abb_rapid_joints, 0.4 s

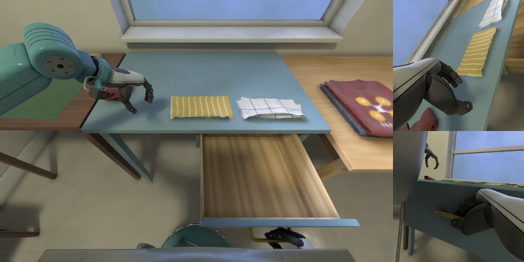R joints -55 13 18 115 137 -54 -95, 178 -224 680, 31 72 -63, 87 6 50, 0, tips 17 47 122, 21 62 125, 5 47 122. L joints 86 54 -61 118 70 -73 26, 536 178 897, 0 0 -100, -82 57 0, 46, tips 15 -16 124, 21 -77 125, 4 -78 125. Torso joints 169. Base. Head 0 54. Camera 204 0 1210, 58 0 -81, 0 -100 0
T_ROB_R: MoveAbsJ [-55.3,13.4,18.4,114.7,136.7,-54.2,-94.6], vmax, fine, tool0;
T_ROB_R: g_MoveTo 0.0;
T_ROB_R: Set_thumb [16.9,46.5,121.6];
T_ROB_R: Set_index [21.4,61.8,125.1];
T_ROB_R: Set_middle [5.2,47.4,121.8];
T_ROB_L: MoveAbsJ [86.1,54.2,-61.3,118.4,70.3,-73.2,26.2], vmax, fine, tool0;
T_ROB_L: g_MoveTo 46.4;
T_ROB_L: Set_thumb [15.2,-16.0,124.3];
T_ROB_L: Set_index [20.8,-77.2,125.5];
T_ROB_L: Set_middle [4.2,-77.5,125.2];
Set_torso [169.2];
Set_base [0.0,0.0,0.0];
Set_head [0.0,54.4];

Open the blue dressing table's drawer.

T_ROB_R: MoveAbsJ [-55.5,13.5,18.6,114.8,136.8,-54.3,-94.5], vmax, fine, tool0;
T_ROB_R: g_MoveTo 23.1;
T_ROB_R: Set_thumb [15.3,29.3,123.8];
T_ROB_R: Set_index [21.4,71.9,125.2];
T_ROB_R: Set_middle [4.2,64.4,124.7];
T_ROB_L: MoveAbsJ [86.1,54.1,-61.4,118.3,70.3,-73.1,26.1], vmax, fine, tool0;
T_ROB_L: g_MoveTo 46.5;
T_ROB_L: Set_thumb [15.4,-15.8,124.3];
T_ROB_L: Set_index [20.6,-78.0,125.2];
T_ROB_L: Set_middle [4.1,-78.0,125.4];
Set_head [0.1,54.3];
